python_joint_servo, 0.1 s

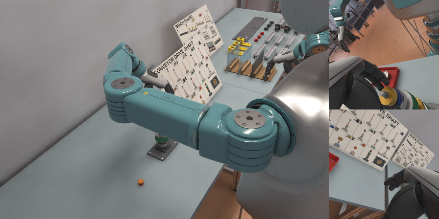R joints 54 86 -63 135 47 -60 59, 404 -338 213, 0 0 -100, 100 0 0, 96, tips 15 -12 123, 21 106 124, 4 106 125. L joints 93 28 -93 57 127 -84 -90, 529 161 241, 0 0 -100, 43 90 0, 44, tips 18 -17 124, 23 -76 125, 5 -75 125. Torso joints 351. Base. Camera -194 554 844, 69 -39 -61, -54 -84 -6
right.servo_j([0.949, 1.508, -1.092, 2.348, 0.828, -1.040, 1.030])
right.gripper.move(0.096)
right.move_thumb(0.015, -0.012, 0.123)
right.move_index(0.021, 0.106, 0.124)
right.move_middle(0.004, 0.106, 0.125)
left.servo_j([1.620, 0.497, -1.619, 1.003, 2.225, -1.472, -1.568])
left.gripper.move(0.044)
left.move_thumb(0.018, -0.017, 0.124)
left.move_index(0.023, -0.076, 0.125)
left.move_middle(0.005, -0.075, 0.125)
torso.move(0.351)
base.move(0.000, 0.000, 0.000)

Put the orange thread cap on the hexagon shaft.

left.servo_j([1.623, 0.498, -1.619, 1.006, 2.224, -1.473, -1.564])
left.gripper.move(0.045)
left.move_thumb(0.016, -0.016, 0.124)
left.move_index(0.023, -0.077, 0.125)
left.move_middle(0.006, -0.076, 0.125)
